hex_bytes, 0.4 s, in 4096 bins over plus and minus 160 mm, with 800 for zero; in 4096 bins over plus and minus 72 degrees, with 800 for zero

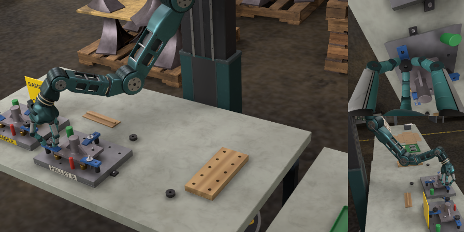R -517 993 1519, 0 100 0, 98 0 22, 29, tips 0 -22 153, 19 11 153, -20 12 153. Base. Camera 1080, -4 52 85, 100 8 0

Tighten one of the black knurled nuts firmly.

80580A8047FA807C26EC68008C97AE72977E7858E477877A800800800
